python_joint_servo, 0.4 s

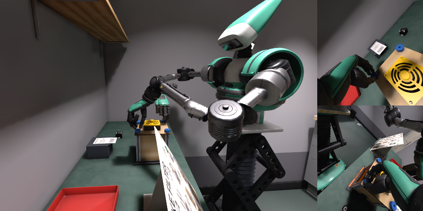R joints 89 57 -95 112 115 -60 -53, 376 -101 187, 0 -2 -100, -17 99 -2, 8, tips 16 34 125, 23 58 125, 6 56 123, -10 41 66, -21 39 60. L joints 61 31 -61 103 40 -81 45, 516 39 195, -1 1 -100, -97 26 1, 8, tips 16 -36 125, 24 -59 125, 6 -59 126, -10 -40 66, -21 -39 59. Torso joints 366. Base. Camera 473 798 450, -7 -98 -21, -100 7 0
right.servo_j([1.560, 0.994, -1.663, 1.960, 2.001, -1.044, -0.931])
right.gripper.move(0.008)
right.move_thumb(0.016, 0.034, 0.125)
right.move_index(0.023, 0.058, 0.125)
right.move_middle(0.006, 0.056, 0.123)
right.move_ring(-0.010, 0.041, 0.066)
right.move_little(-0.021, 0.039, 0.060)
left.servo_j([1.065, 0.540, -1.066, 1.806, 0.706, -1.417, 0.793])
left.gripper.move(0.008)
left.move_thumb(0.016, -0.036, 0.125)
left.move_index(0.024, -0.059, 0.125)
left.move_middle(0.006, -0.059, 0.126)
left.move_ring(-0.010, -0.040, 0.066)
left.move_little(-0.021, -0.039, 0.059)
torso.move(0.366)
base.move(0.000, 0.000, 0.000)

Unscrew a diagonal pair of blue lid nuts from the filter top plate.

right.servo_j([1.513, 0.670, -1.630, 1.605, 2.142, -1.589, -1.752])
right.gripper.move(0.009)
right.move_thumb(0.014, 0.037, 0.124)
right.move_index(0.024, 0.058, 0.125)
right.move_middle(0.006, 0.062, 0.127)
right.move_ring(-0.010, 0.041, 0.065)
right.move_little(-0.021, 0.039, 0.059)
left.servo_j([1.108, 0.560, -1.006, 1.537, 1.386, -1.225, -0.387])
left.move_thumb(0.015, -0.035, 0.125)
left.move_index(0.024, -0.058, 0.126)
left.move_ring(-0.010, -0.041, 0.066)
left.move_little(-0.021, -0.040, 0.059)
